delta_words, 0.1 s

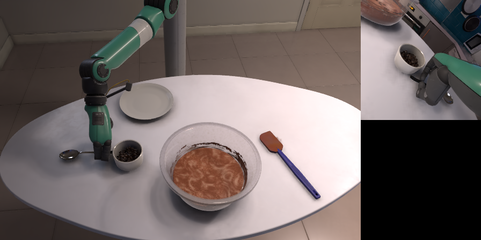R -242 786 606, -10 99 -4, 11 -3 -99, 0, tips 24 44 133, 27 68 135, 9 55 87. Camera 787, 0 72 69, 100 0 0

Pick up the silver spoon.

R left 6 up 16 away 4 tipright 3t501503499i501497498m500500497
